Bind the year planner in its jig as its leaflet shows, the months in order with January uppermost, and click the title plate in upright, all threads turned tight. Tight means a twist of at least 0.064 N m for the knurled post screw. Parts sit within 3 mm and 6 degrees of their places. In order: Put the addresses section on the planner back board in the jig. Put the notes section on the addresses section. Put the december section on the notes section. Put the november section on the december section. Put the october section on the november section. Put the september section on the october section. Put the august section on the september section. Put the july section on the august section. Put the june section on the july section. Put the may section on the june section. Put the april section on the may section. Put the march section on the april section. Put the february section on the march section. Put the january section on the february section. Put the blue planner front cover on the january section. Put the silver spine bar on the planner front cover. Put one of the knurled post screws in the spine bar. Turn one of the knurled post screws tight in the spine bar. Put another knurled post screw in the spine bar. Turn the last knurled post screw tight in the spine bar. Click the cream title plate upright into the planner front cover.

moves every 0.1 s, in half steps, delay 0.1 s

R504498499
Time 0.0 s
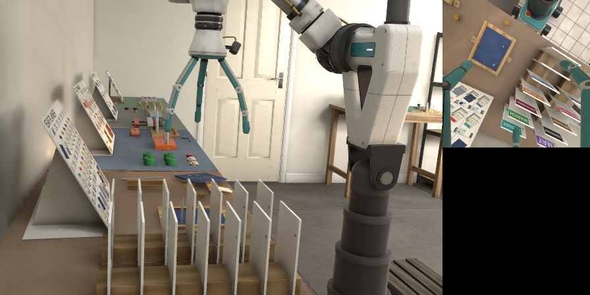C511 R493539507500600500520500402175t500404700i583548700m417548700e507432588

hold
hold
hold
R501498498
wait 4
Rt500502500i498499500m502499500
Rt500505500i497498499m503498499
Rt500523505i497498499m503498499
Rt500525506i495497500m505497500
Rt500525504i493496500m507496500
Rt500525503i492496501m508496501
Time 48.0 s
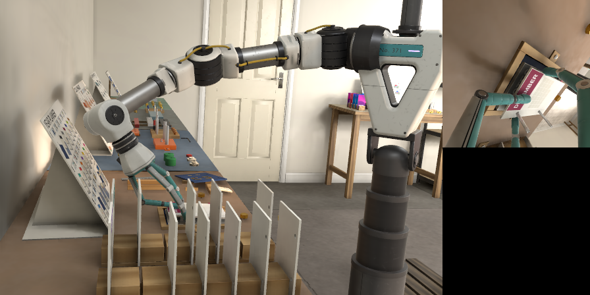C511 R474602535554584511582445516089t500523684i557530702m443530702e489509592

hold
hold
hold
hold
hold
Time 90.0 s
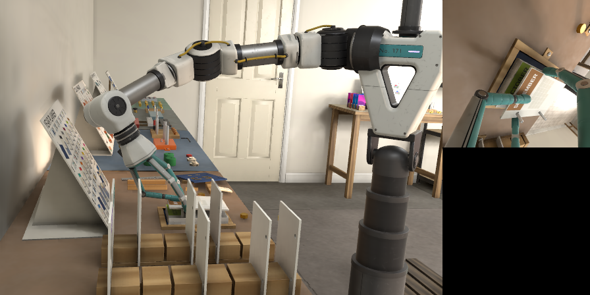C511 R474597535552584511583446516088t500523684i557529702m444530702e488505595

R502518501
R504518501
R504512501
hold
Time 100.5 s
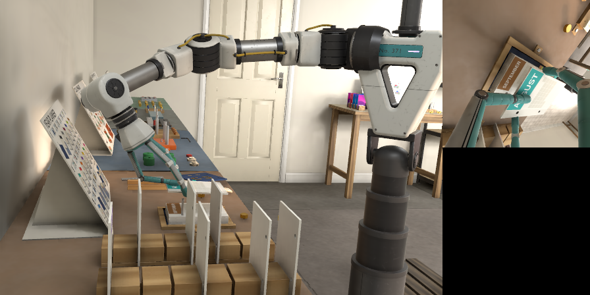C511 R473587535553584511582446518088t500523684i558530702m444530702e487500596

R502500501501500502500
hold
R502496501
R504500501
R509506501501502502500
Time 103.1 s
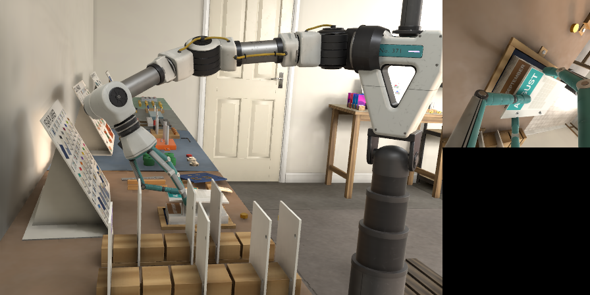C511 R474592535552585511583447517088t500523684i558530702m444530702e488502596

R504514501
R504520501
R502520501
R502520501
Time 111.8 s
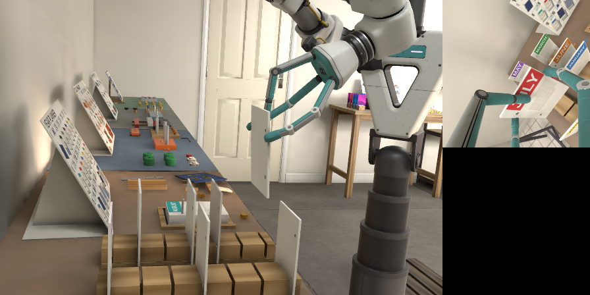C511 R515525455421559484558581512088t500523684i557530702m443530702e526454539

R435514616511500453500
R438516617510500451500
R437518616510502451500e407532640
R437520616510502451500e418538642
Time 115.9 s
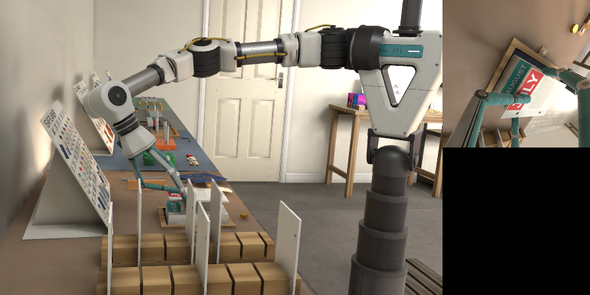C511 R474592535552585511583447517089t500523684i557530702m443530702e488503596

R505500503
R502502501
hold
hold
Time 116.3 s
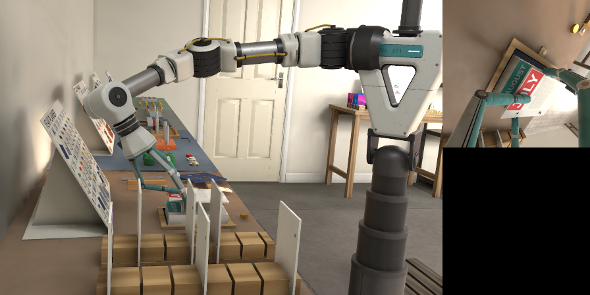C511 R474592535552585511583447517089t500523684i557530702m443530702e488503596

hold
hold
R505504503
R505510503
R505516503
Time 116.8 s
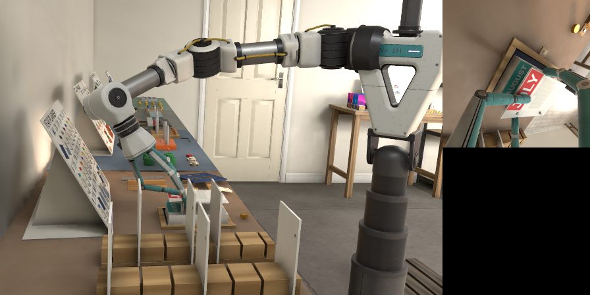C511 R474593535552585511583447517089t500523684i557530702m443530702e488504596

R504518501
R504518501
R502518501
R502518501
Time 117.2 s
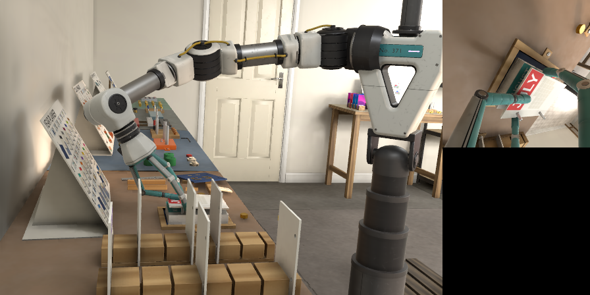C511 R474596535552585511583447517089t500523684i557530702m443530702e488505595

R502516501
R504510501
hold
hold
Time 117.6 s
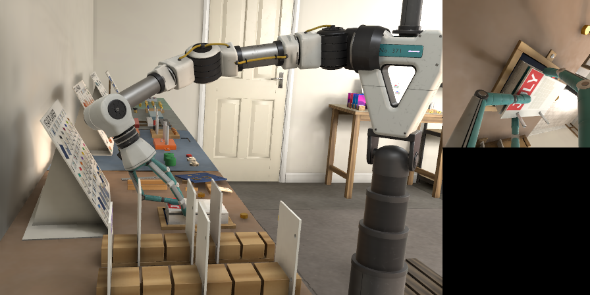C511 R474599535552585511583447517089t500523684i557530702m443530702e488507594

hold
Ri507504499m493504499
Ri511506499m489506499
Rt500501500i511506498m489506498
Ri508505499m492505499
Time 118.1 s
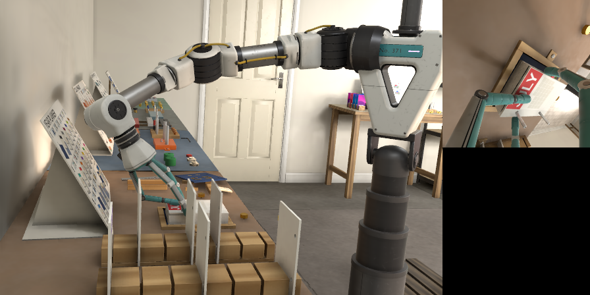C511 R474599535552585511583447517096t500523684i562533701m438533701e489507595

Ri503504500m497504500
Rt500499500i501502500m500502500
Rt500499500i499501500
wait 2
R504454499499500502500
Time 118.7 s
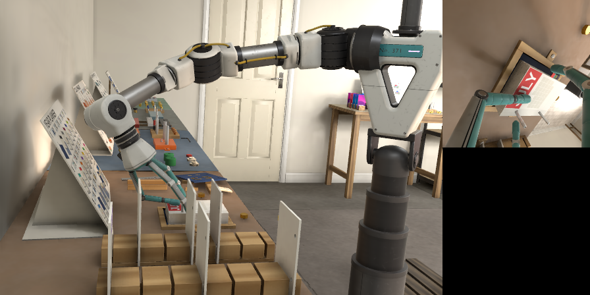C511 R474599535552585511583447517107t500523684i568539700m432538700e489507594

R505410494498500507500e491448524
R509378483496500520500
R515374474494500533500
R520388464492500542500
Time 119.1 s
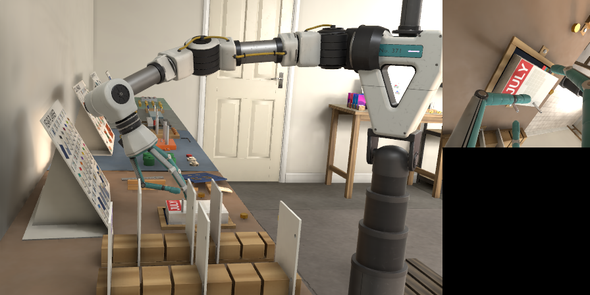C511 R474589534548587510585451518107t500523684i568539700m432538700e487500599

R523400459491500547500
R524412457489500547500
R524416455487500548500
R526422454488500550500
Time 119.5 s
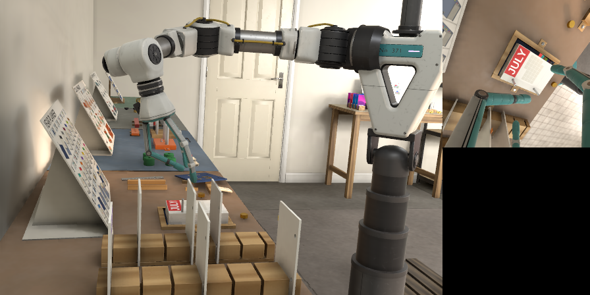C511 R475572527524597505595475520107t500523684i568539700m432539700e486488607

R528428454490500549500
R528436449490500549500
R530444447490500549500
R532454446490500549500
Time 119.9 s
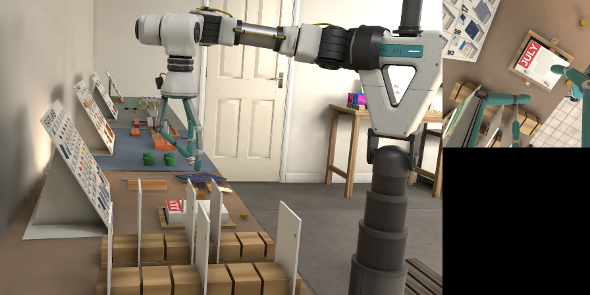C511 R477561519496600499598504520107t500523684i568539700m432539700e487480608

R534462446490500549500e508460458
R535472443490498549500
R536480439488498550500
R537488436488500550500
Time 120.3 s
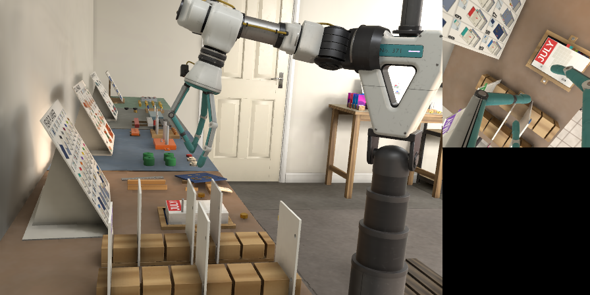C511 R480554509468595494593532519107t500523684i568539700m432539700e488474600

R537494436488500550500
R539498436490500549500
R539500436490500549500
R539504436490500549500
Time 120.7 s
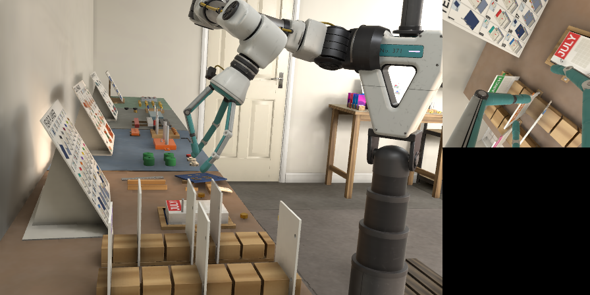C511 R484552498443581488580558517107t500523684i568539700m432539700e492469585

R538504434488500550500e550496378
R538506434488498550500e558506375
R538506438489498547500
R529504458492500536500
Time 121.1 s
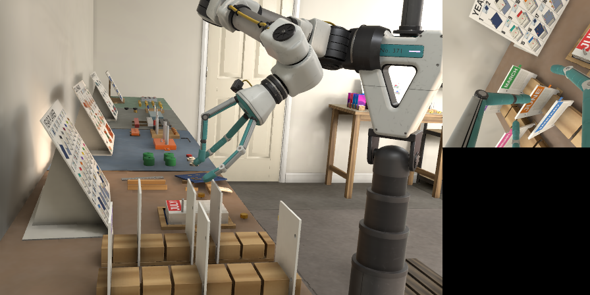C511 R488552487423561484560579512107t500523684i568539700m432539700e499468565

hold
hold
hold
hold
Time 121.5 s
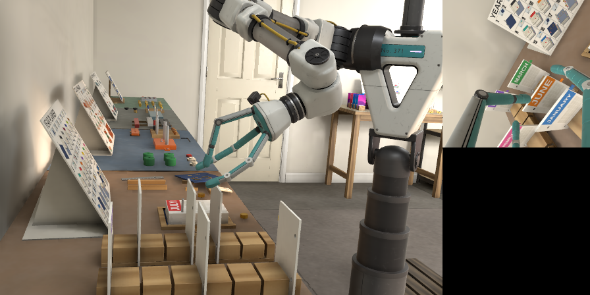C511 R491552481414548482547588510107t500523684i568539700m432539700e505471554

R504498499
R501514498
R498540499
R493566498
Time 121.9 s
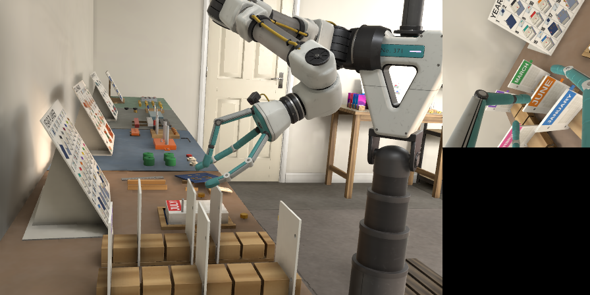C511 R491552481414548482547588510107t500523684i568539700m432539700e505471554

R491580497501500498500
R486574496
R478556496
R478536496
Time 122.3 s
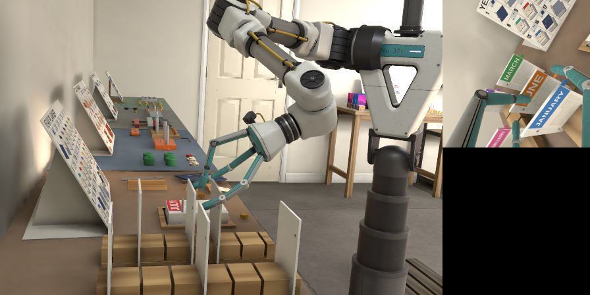C511 R489564480415549483548587510107t500523684i568539700m432539700e505479551

R485516498
hold
hold
hold
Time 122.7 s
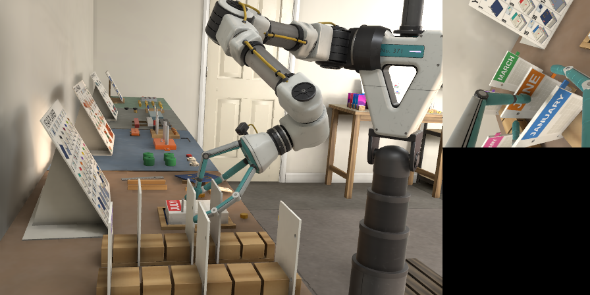C511 R486569480415549482548587510107t500523684i568539700m432539700e505482552

Ri495497500m506497500
Ri489494502m511494502
Ri489494502m511494502
Ri489494501m511494501
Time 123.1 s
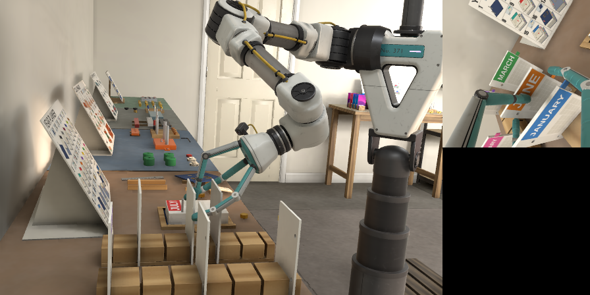C511 R486569480415549482548587510096t500523684i561535701m439534701e505482552

Ri489494501m511494501
Ri489494501m511495501
Ri488496501m512496501
Ri489497500m511498500
hold
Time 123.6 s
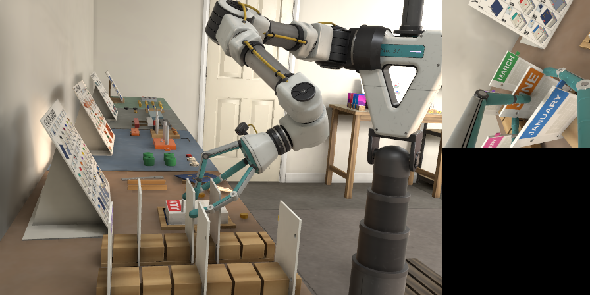C511 R486569480415549482548587510088t500523684i557531702m444530702e505482552

hold
R502470499e499478504
R502438499
R502398499
R504372501
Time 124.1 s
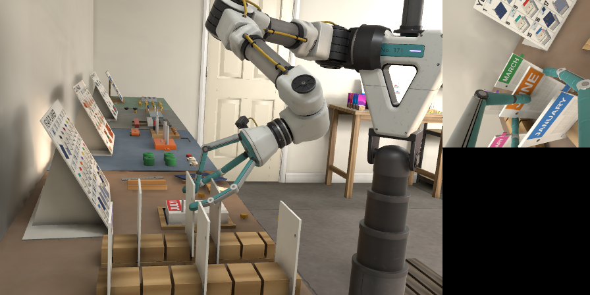C511 R485564480415549482548587510088t500523684i557531702m444530702e505479552

R502354499
R503348503e497416545
R497358511501500491500
R492380523505500482500
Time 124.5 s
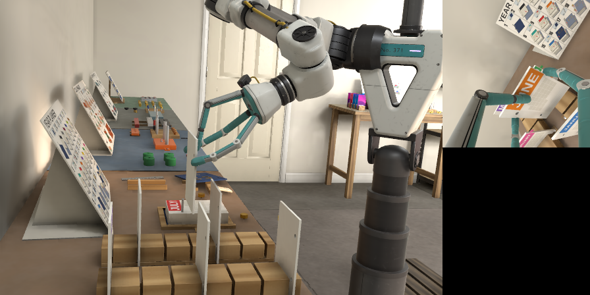C511 R485541480415549482548587510088t500523684i557530702m444530702e504466559

R485422538507500469500
R477464549509500462500
R475494554509500455500
R475510556509500453500
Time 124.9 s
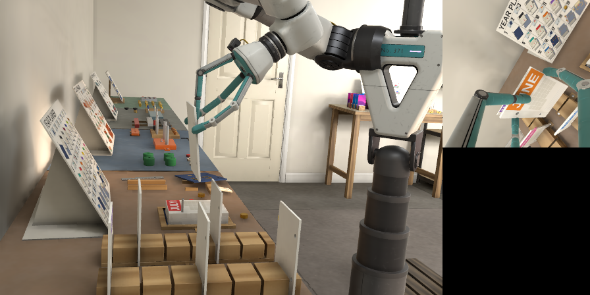C511 R483530486425564484563577514088t500523684i557530702m444530702e499458572

R477516555511500453500
R477518555511500453500
R477520555511500453500
R477522555509500453500
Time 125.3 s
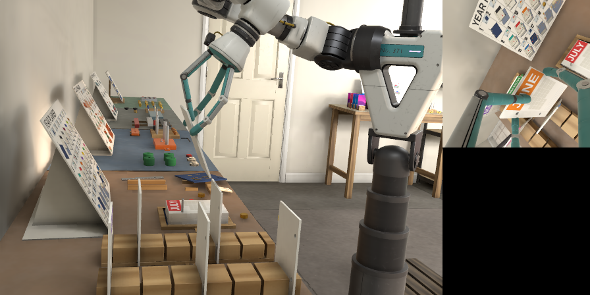C511 R480534496445583489581556518088t500523684i557530702m444530702e493462586

R478526557509500453500
R477528555509500453500e484536555
R479532555511500453500e486536550
R479538555511500453500e488538543
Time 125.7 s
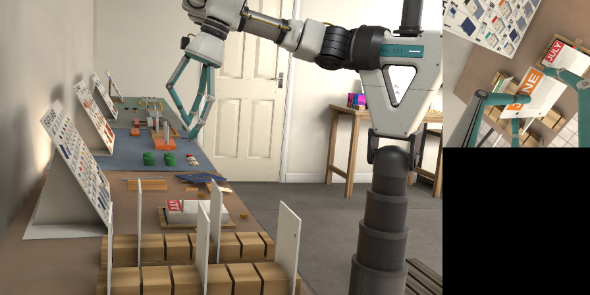C511 R477540505470595494593531520088t500523684i557530702m444530702e490468597

R479546555511500453500
R479554555511500453500
R481562554509500453500
R483570553509502453500
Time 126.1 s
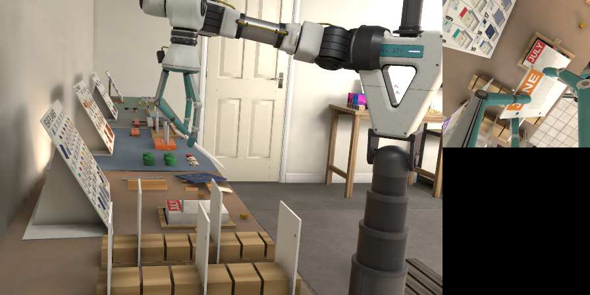C511 R475548515497600500598503521088t500523684i557530702m444530702e488475603

R485582555509502453500
R487592552511500453500
R487600552511500453500
R489602552509500453500
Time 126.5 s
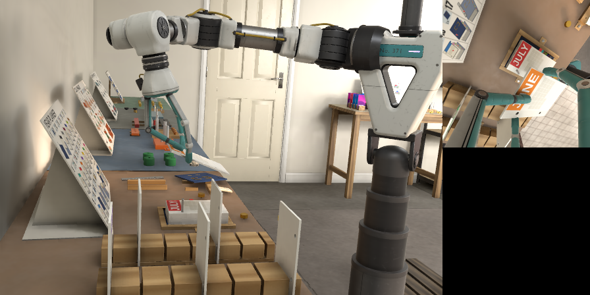C511 R474563524524597505595475520088t500524684i557530702m444530702e487484605

R489604552509500453500
R491602551508500458500
R495594537507500469500
R499576523
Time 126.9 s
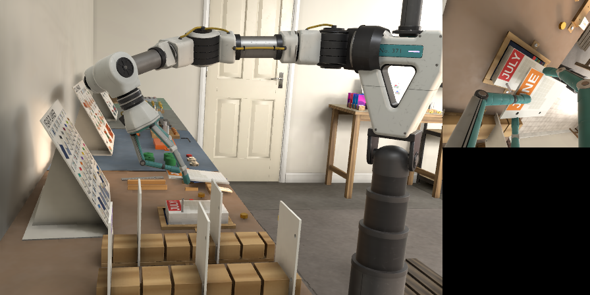C511 R473580533549587510585450518088t500524684i557530702m444530702e487496600

R504548511502500493500
hold
hold
hold
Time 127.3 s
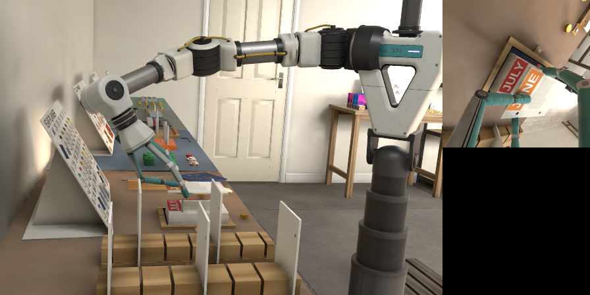C511 R473588535553584511582445517088t500524684i557530702m444530702e488502596

hold
R507504502501500504500
R509510503500500508500
R509514503
R507512502
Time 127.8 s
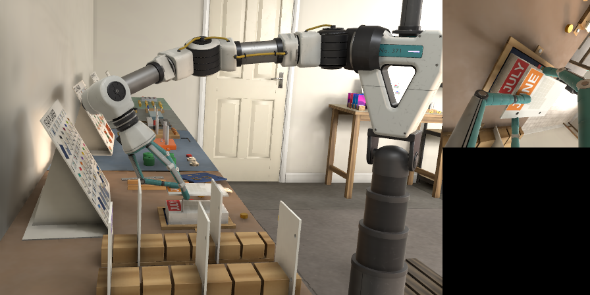C511 R474589535552585512583447517088t500524684i557530702m444530702e488502597

hold
R504504501
hold
R502498501
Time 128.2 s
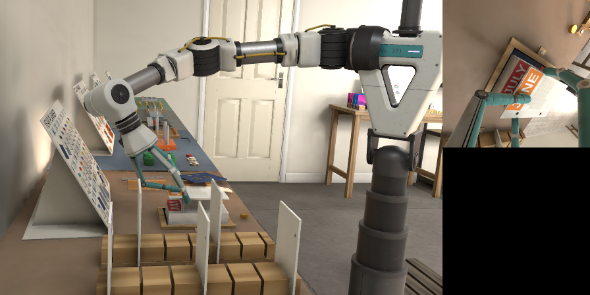C511 R474591535550586512584448517088t500523684i557530702m444530702e488503597

hold
R502498499
hold
R504498499
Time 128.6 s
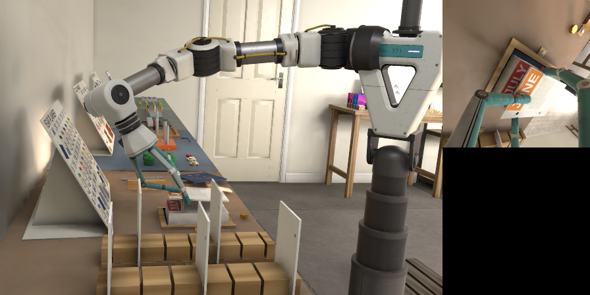C511 R474591535550586512584448517088t500524684i557530702m444530702e488503597

R506498498e501498489
R506498500
hold
R505498503
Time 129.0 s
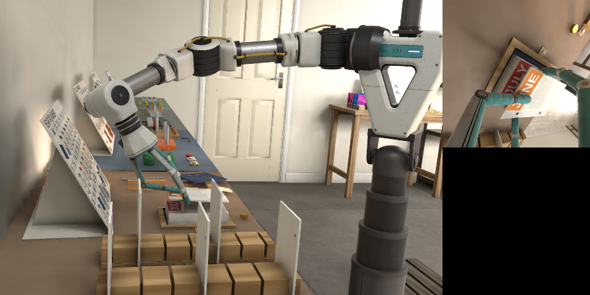C511 R474592535550586512584448517088t500524684i557530702m444530702e488502597

R503500503
R503502503
hold
hold
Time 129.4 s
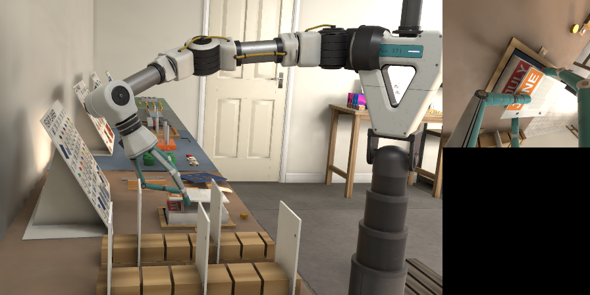C511 R474592535550586512584448517088t500524684i557530702m444530702e487502597

hold
R504504501
R504510501
R504514501
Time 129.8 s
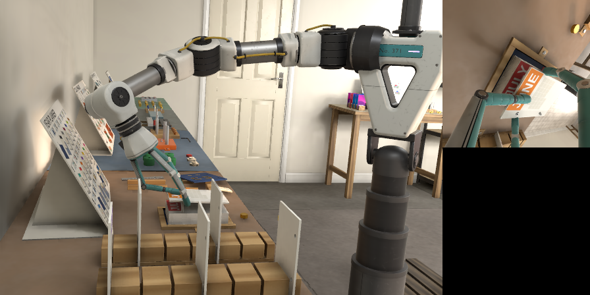C511 R474593535550586512584448517088t500524684i557530702m444530702e488502597

R504514501
R504516501
R502516501
R502516501
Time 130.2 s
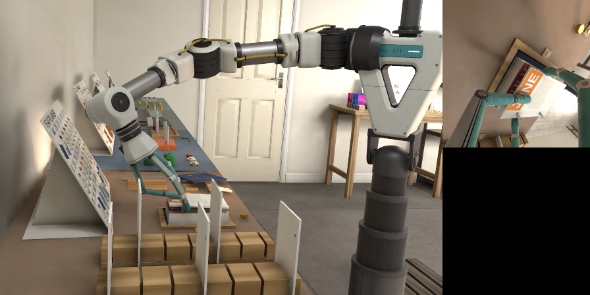C511 R474596535550586512584448517088t500524684i557530702m444529702e488504596

R502514501
R504510501
hold
hold
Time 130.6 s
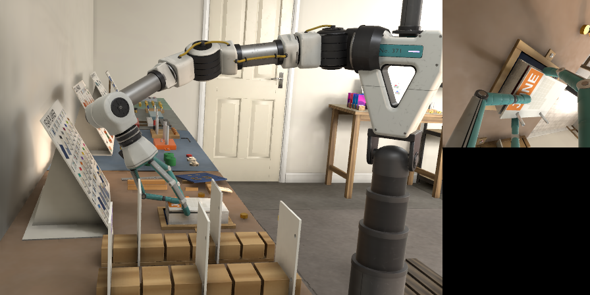C511 R474599535550586512584448517088t500524684i557530701m444530702e488505595

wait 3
Ri509505499m491505499
Ri511506498m489506498
hold
Ri507505499m493505499
